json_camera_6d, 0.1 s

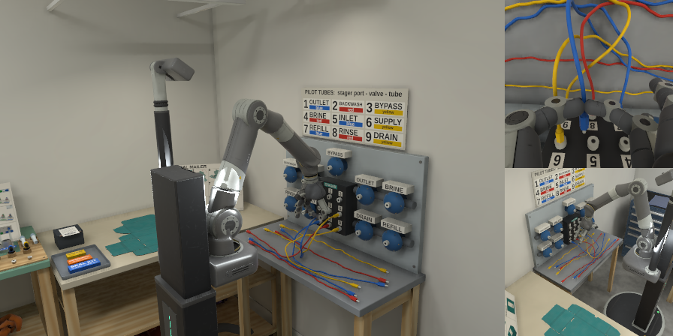R 283 218 1772, 18 93 33, -58 -17 80, 0, tips 0 -18 158, 30 95 176, 0 4 161, -30 95 176. Base. Camera 810, -4 -97 -23
{"arm": {"position": [0.283, 0.218, 1.772], "rotation": [-0.796, 0.330, -0.508, -0.579, -0.168, 0.798], "gripper": 0.000, "thumb": [0.000, -0.018, 0.158], "index": [0.030, 0.095, 0.176], "middle": [0.000, 0.004, 0.161], "ring": [-0.030, 0.095, 0.176]}, "base": [0.000, 0.000, 0.000]}

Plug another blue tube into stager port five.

{"arm": {"position": [0.291, 0.220, 1.778], "rotation": [-0.794, 0.335, -0.506, -0.580, -0.172, 0.796], "gripper": 0.001, "thumb": [0.000, -0.003, 0.150], "index": [0.030, 0.095, 0.176], "middle": [0.000, -0.016, 0.146], "ring": [-0.030, 0.096, 0.176]}, "base": [0.000, 0.000, 0.000]}
